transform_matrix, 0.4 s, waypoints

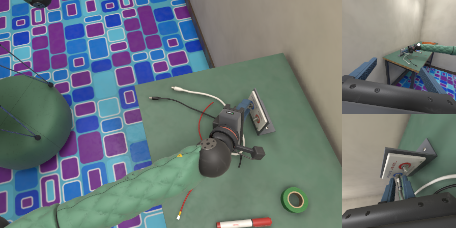R 938 -586 62, 75 57 -35, -4 -48 -87, 20. L 646 -32 252, 55 -83 -7, -82 -52 -22, 110. Base. Camera 650 -826 731, 12 39 -91, 95 -30 0
right matrix: 0.663 -0.038 0.747 0.938 -0.666 -0.485 0.566 -0.586 0.341 -0.874 -0.347 0.062; gripper: 0.020
left matrix: -0.148 -0.824 0.547 0.646 -0.183 -0.521 -0.834 -0.032 0.972 -0.224 -0.074 0.252; gripper: 0.110
base: 0.000 0.000 0.000

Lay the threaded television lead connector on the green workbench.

right matrix: 0.662 -0.038 0.748 0.937 -0.661 -0.499 0.560 -0.585 0.353 -0.866 -0.356 0.062; gripper: 0.008
left matrix: -0.149 -0.824 0.547 0.646 -0.182 -0.521 -0.834 -0.032 0.972 -0.224 -0.072 0.252
